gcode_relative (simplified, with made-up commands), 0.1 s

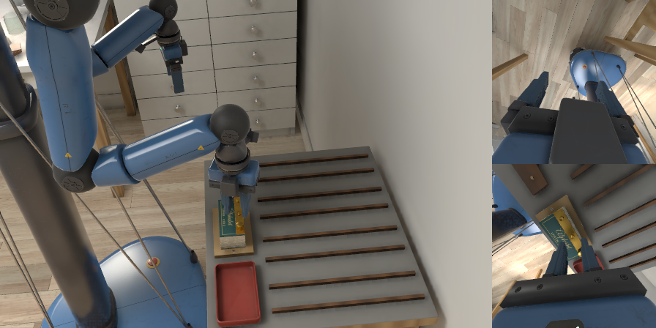R 306 -280 91, 0 0 -100, 85 -52 0, 28. L 281 280 90, 0 0 -100, 0 -100 0, 94. Base. Camera 142 -1017 880, 19 73 -66, 95 -29 -5

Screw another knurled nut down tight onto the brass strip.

T1 G91 G1 X2.1 Y15.6 Z-0.7 A-0.1 B0.1 C12.3 S28.0
